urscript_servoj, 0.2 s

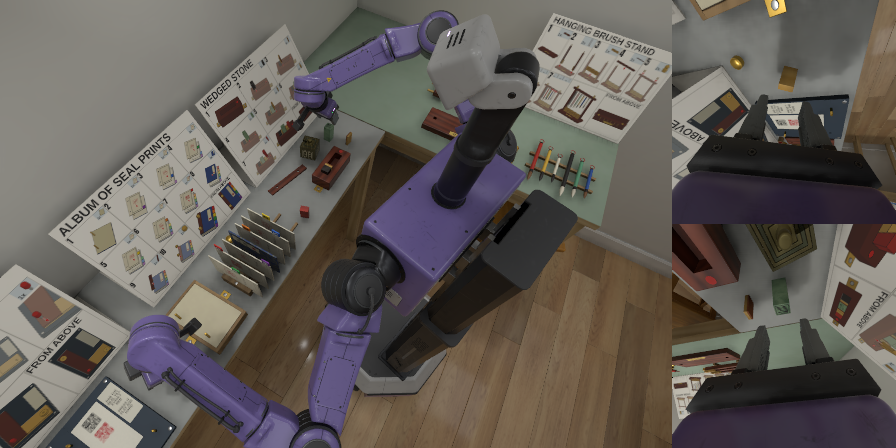R joints 124 16 47 92 73 101 -73, 539 -173 113, 11 -49 -86, 97 22 0, 44. L joints 128 132 70 121 16 118 -155, 288 632 95, 19 33 -92, -97 21 -13, 44. Torso joints 657. Base. Camera -43 462 949, 31 -39 -87, -72 -69 5
servoj([2.1625, 0.2728, 0.8266, 1.5991, 1.2720, 1.7562, -1.2771]) # right
rq_move(136) # right
servoj([2.2421, 2.3014, 1.2229, 2.1050, 0.2871, 2.0524, -2.6974]) # left
rq_move(136) # left
set_torso([0.657])
set_base([0.000, 0.000, 0.0000])

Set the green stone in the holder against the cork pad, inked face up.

servoj([2.2413, 2.3090, 1.2224, 2.1107, 0.2830, 2.0420, -2.6943]) # left
set_base([0.000, 0.000, 0.0002])
